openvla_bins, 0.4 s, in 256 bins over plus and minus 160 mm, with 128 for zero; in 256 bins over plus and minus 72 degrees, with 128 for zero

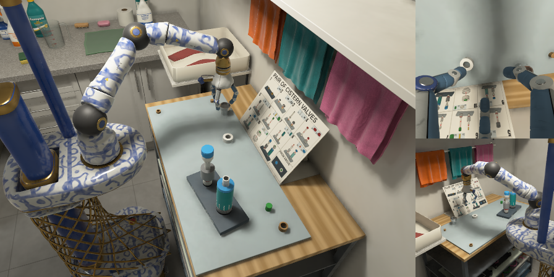R 61 -161 1302, 0 73 68, 39 -63 68, 69, tips 0 -42 147, 37 21 146, -37 21 147. Base. Camera 1815, 0 -72 -70

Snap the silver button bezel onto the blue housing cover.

140 112 200 128 128 128 123 128 128 128 128 128 128 128 128 128 128 128 128
